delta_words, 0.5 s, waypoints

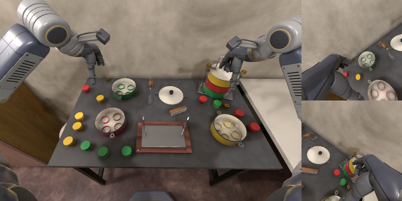R 294 341 416, 0 100 0, 0 0 100, 80, tips 15 -10 124, 18 103 125, 5 67 113, -13 73 118, -27 86 109. L -199 321 411, 0 100 0, 0 0 -100, 96, tips 15 9 124, 21 -102 125, 4 -103 125, -12 -103 122, -28 -100 105. Base. Head 0 50. Camera 1416, 0 77 64, 100 0 0

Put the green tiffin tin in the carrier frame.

R right 0 close 8t500497499i497502499m501476461r503467449l505453453 L right 0 close 1t500500500i500500500l500498499 B500500500 E500500
